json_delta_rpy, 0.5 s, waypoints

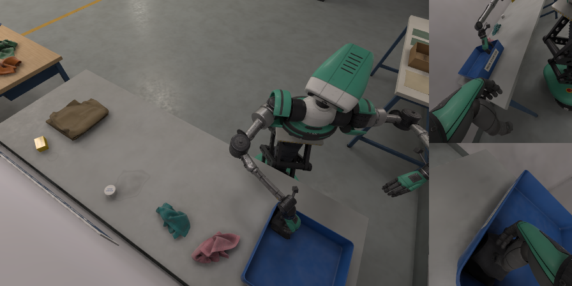R 538 -118 47, -11 -22 -97, 43 87 -24, 17, tips 15 31 124, 21 62 125, 4 63 125, -13 59 122, -28 61 109. L 349 391 182, 1 0 -100, -39 92 0, 67, tips 15 -5 124, 21 -88 125, 4 -88 125, -13 -88 121, -27 -89 109. Base. Camera 877 -496 1161, -57 -1 -82, -9 99 5

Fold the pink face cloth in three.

{"right": {"position": {"x": 4.5, "y": 3.0, "z": 49.5}, "rotation": {"roll": 0.0, "pitch": 0.0, "yaw": -0.5}, "grip": 0.29, "thumb": {"thumb_x": -0.3, "thumb_y": -5.7, "thumb_z": 0.2}, "index": {"index_x": 0.0, "index_y": 6.5, "index_z": 0.3}, "middle": {"middle_x": 0.0, "middle_y": 6.2, "middle_z": 0.0}, "ring": {"ring_x": 0.0, "ring_y": 10.8, "ring_z": 0.0}, "little": {"little_x": 0.0, "little_y": 10.4, "little_z": 0.0}}, "left": {"position": {"x": -0.1, "y": 0.1, "z": 0.0}, "thumb": {"thumb_x": 0.1, "thumb_y": 0.3, "thumb_z": 0.0}, "index": {"index_x": 0.0, "index_y": 0.4, "index_z": 0.0}, "middle": {"middle_x": 0.0, "middle_y": 0.2, "middle_z": 0.0}, "ring": {"ring_x": 0.1, "ring_y": 0.3, "ring_z": 0.0}, "little": {"little_x": -0.3, "little_y": -1.6, "little_z": -0.1}}, "base": {"forward": 0.1, "left": 0.0, "turn_left": 0.0}}
